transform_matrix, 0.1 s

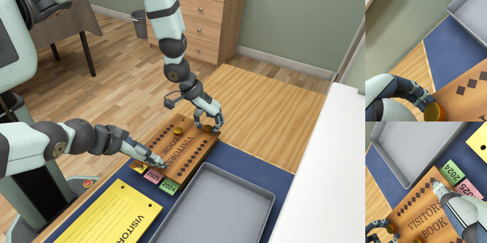R 435 178 145, 19 98 -3, 33 -9 -94, 25, tips 47 87 62, 22 121 81, 4 129 86, -15 121 82. L 483 340 68, 0 -1 -100, -95 -32 1, 32, tips 12 -17 104, 20 -62 105, 5 -62 105, -8 -34 54. Base. Camera 717 -154 595, -40 61 -68, 84 55 1
right matrix: 0.926 0.329 0.186 0.435 -0.165 -0.092 0.982 0.178 0.341 -0.940 -0.031 0.145; gripper: 0.025; thumb: 0.047 0.087 0.062; index: 0.022 0.121 0.081; middle: 0.004 0.129 0.086; ring: -0.015 0.121 0.082
left matrix: 0.322 -0.947 -0.004 0.483 -0.947 -0.322 -0.008 0.340 0.006 0.006 -1.000 0.068; gripper: 0.032; thumb: 0.012 -0.017 0.104; index: 0.020 -0.062 0.105; middle: 0.005 -0.062 0.105; ring: -0.008 -0.034 0.054
base: 0.000 0.000 0.000

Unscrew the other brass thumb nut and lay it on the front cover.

right matrix: 0.929 0.321 0.184 0.435 -0.163 -0.092 0.982 0.178 0.332 -0.943 -0.033 0.142; gripper: 0.028; index: 0.022 0.122 0.080; middle: 0.001 0.134 0.079
left matrix: 0.216 -0.976 0.003 0.485 -0.976 -0.216 -0.012 0.341 0.013 0.000 -1.000 0.068; gripper: 0.033
